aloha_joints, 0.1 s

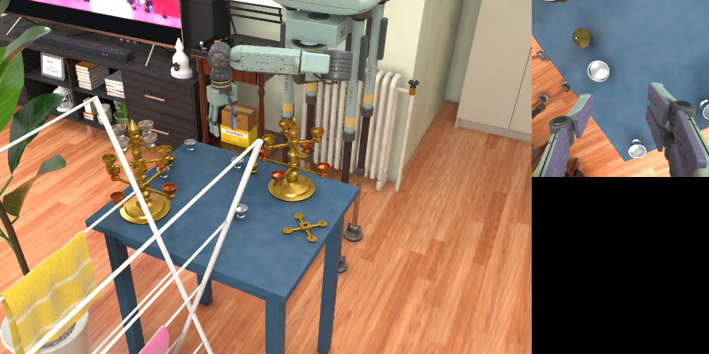R joints -44 113 79 107 65 94 -126, 663 -105 170, -1 1 -100, 87 -49 -1, 57. Torso joints 616. Base. Camera 2012 763 1044, -73 -39 -56, -47 88 0
[-0.773, 1.966, 1.376, 1.860, 1.132, 1.641, -2.195, 0.48, 0.616, 0.000, 0.000, 0.000]

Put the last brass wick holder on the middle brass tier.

[-0.609, 1.932, 1.461, 1.784, 1.191, 1.597, -2.202, 0.48, 0.616, 0.000, 0.000, 0.000]
